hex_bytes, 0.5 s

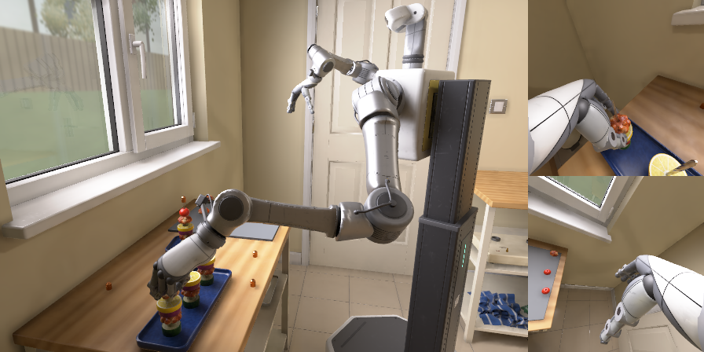R 164 107 1566, 0 100 0, -73 0 69, 104, tips 9 -10 133, 25 112 135, 7 113 135, -11 113 131. L -210 421 643, -32 91 28, 65 -1 76, 25, tips 13 -19 134, 16 -73 135, 7 -48 68, -11 -46 60. Base. Camera 536, 0 26 97, 100 1 0

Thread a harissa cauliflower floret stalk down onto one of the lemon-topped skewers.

8008008008008008000008008008008008008008008008008008008008107F97DB800800800BAF8248B781A7EE746828800800800800800800800800800
